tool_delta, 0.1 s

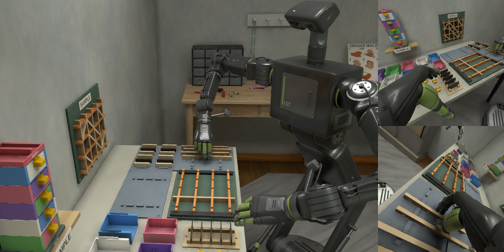R 66 709 1363, -1 100 -5, -8 -5 -100, 16, tips 15 31 124, 24 62 126, 6 62 125, -10 40 66, -21 39 60. L 180 585 767, -3 85 53, 97 16 -20, 96, tips 15 12 123, 21 -106 124, 4 -106 125, -13 -107 122, -28 -104 102. Base. Camera 731, -1 38 92, 100 2 0

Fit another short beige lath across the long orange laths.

R500500502500500500500t500500500m500500500r500499499l500500500 L500500500
